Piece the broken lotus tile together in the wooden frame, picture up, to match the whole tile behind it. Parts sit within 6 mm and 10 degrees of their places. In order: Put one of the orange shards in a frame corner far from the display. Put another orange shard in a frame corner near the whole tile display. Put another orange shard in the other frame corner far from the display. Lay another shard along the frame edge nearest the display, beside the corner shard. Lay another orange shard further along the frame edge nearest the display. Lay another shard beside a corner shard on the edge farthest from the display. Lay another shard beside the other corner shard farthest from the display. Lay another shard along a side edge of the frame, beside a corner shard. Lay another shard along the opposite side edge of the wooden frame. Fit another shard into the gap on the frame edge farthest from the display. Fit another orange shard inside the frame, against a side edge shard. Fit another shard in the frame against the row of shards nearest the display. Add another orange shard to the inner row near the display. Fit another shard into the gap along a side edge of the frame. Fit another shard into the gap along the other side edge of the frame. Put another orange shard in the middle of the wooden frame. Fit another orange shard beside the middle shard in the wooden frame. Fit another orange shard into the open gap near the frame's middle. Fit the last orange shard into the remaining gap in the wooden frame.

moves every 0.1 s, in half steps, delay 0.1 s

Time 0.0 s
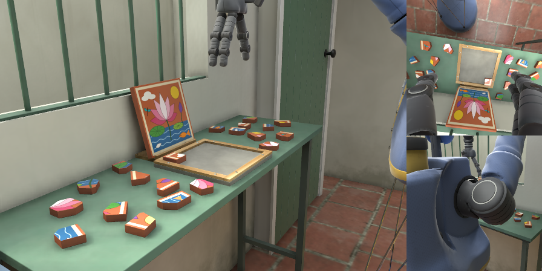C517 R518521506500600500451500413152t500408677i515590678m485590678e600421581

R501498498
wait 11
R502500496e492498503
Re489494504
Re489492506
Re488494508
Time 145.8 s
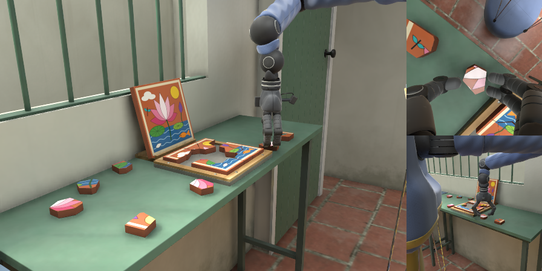C517 R551595535501600501498501400050t500463661i515536662m485536662e590474627

hold
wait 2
Rt500505498i500495498m500495498
hold
hold
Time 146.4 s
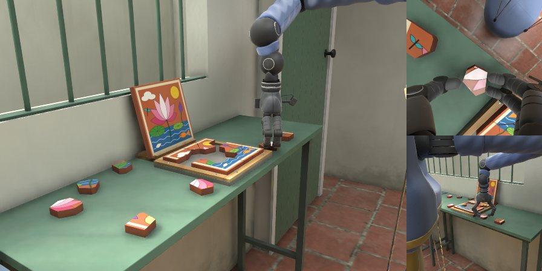C517 R551596535500600501498501400049t500464660i515535662m485535662e590474627

Ri500495499m500495499
Rt500503500i500499500m500499500
Rt500506499i500498499m500497499
Rt500510497i500496498m500496498
Rt500510496i500494497m500494497
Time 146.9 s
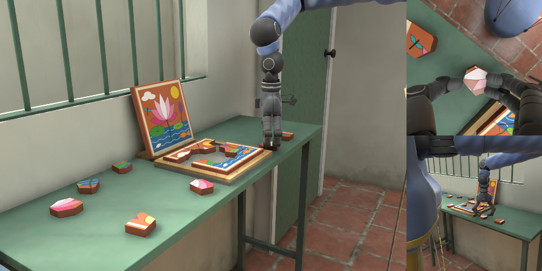C517 R551596535500600501498501400041t500468659i515531660m485531660e590474627

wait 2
R502496496i500493498
hold
R503492499
R503488499497500501500
R494478495497498501500
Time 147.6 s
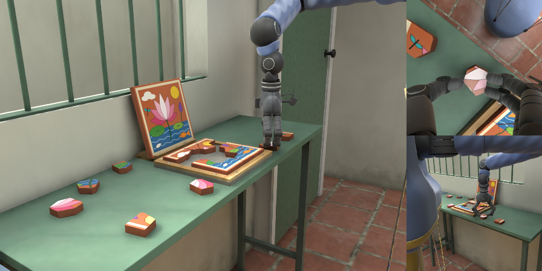C517 R551595535500600501498501400040t500469659i515532660m485531660e590474627

R481466489499494502500
R457458479502486501500
R433458468502478501500e443478475
R410464457500470500500e426474460
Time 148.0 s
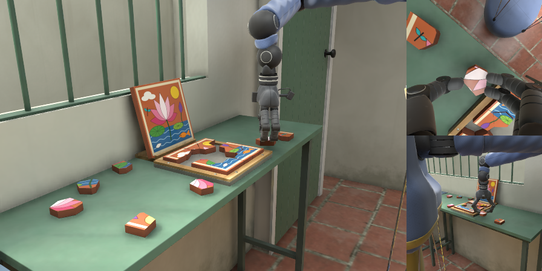C517 R548591534499600499501499400040t500469659i515532660m485531660e588472626

R395474451500464500500e414478448
R384484446500462500500
R382490445502462501500
R384494446502462501500
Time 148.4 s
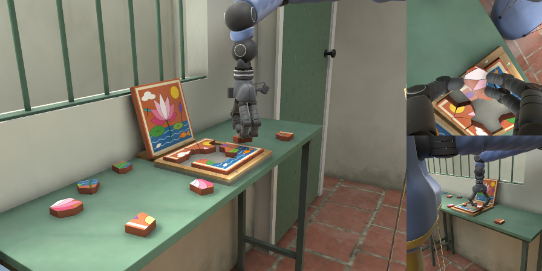C517 R525585524500600499527499404040t500469659i515532660m485531660e570467615

R390496447501462503500e420492434
R401498451499466502500e431476439
R420500462499474502500e444466444
R443504475501482503500e460480458
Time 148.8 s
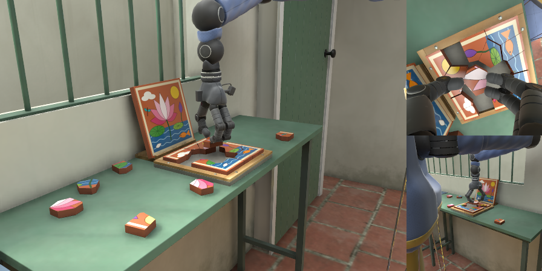C517 R504584514501600500549499413040t500469659i515532660m485531660e552464601

R465504484501488503500e478494477
R484502491499494502500
hold
hold
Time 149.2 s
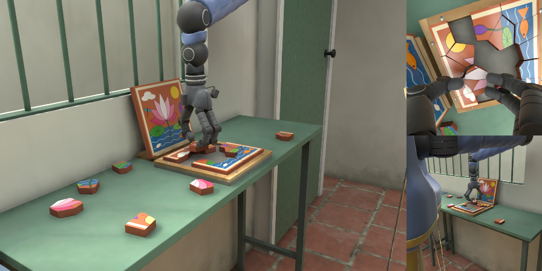C517 R492586509501600500560499420040t500469659i515532660m485531660e545461594

hold
hold
hold
R501500498
R501504498
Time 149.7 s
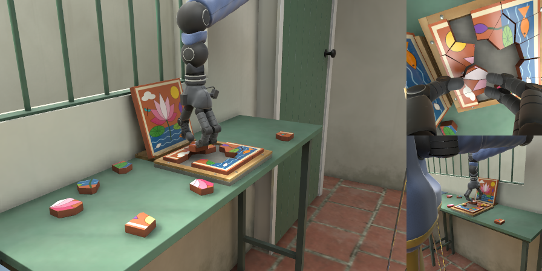C517 R492586509500600500560499420040t500469659i515532660m485531660e545461594

R501508498502498501500
R501510498
R503508499
R503508499
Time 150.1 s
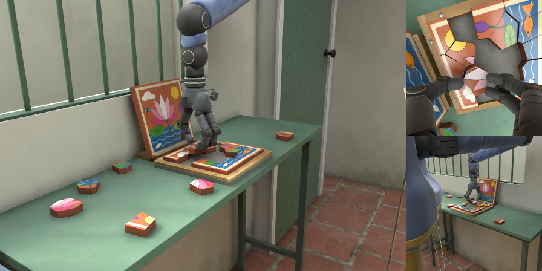C517 R492588509500600500560500420040t500469659i515532660m485531660e545462593

R502506501499500502500
R500508500
R500506500
R500506500
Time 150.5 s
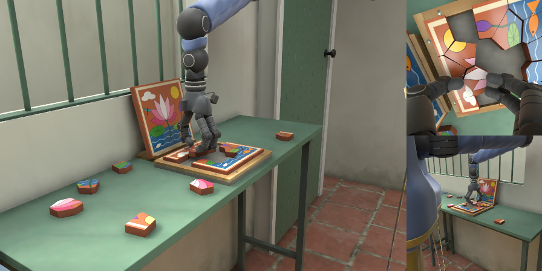C517 R492590510500600500560500420040t500469659i515532660m485531660e545464594

R500504500
R502504501
hold
hold
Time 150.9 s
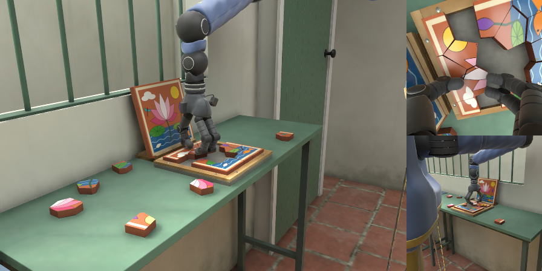C517 R491592510500600500560500420040t500469659i515532660m485531660e545465594

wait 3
R501496498t500506498i500495499m500496499
Rt500501500i500499500m500499500
R503494499t500499500i500501500m500501500
R503494499t500497500i500503500m500503500
R503490499t500495500i500504502m500504501
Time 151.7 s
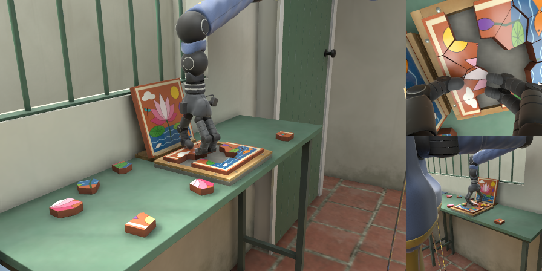C517 R491592510500600500560500420041t500469659i515532661m485532661e545465594

R502486496t500494502i500504503m500505503
R497474481500504500500t500496502
R494466464501510498500
R487468441501518498500e464488458
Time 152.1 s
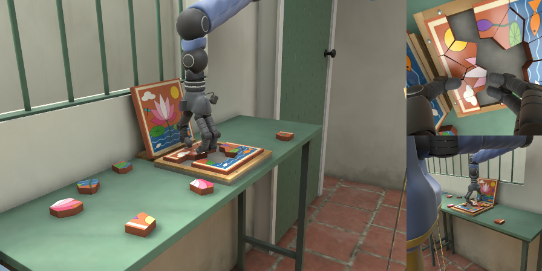C517 R491590510500600500560500420050t500463660i515536663m485536662e545464593

R481476419500526500500e454492442
R477486395500532500500e440500423
R473494383500536500500e434504407
R470496375500538500500e432482393
